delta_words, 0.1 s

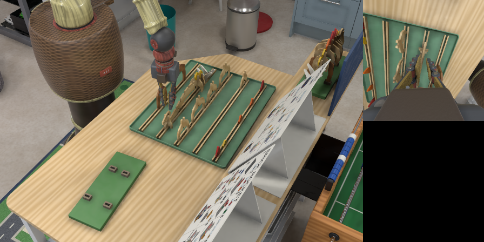R -87 1049 1156, 0 100 0, -96 0 28, 16. Base. Camera 1171, -2 71 71, 100 3 0

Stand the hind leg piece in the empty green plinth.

R right 1 up 6 away 9 ccw 9 open 10 B500500500
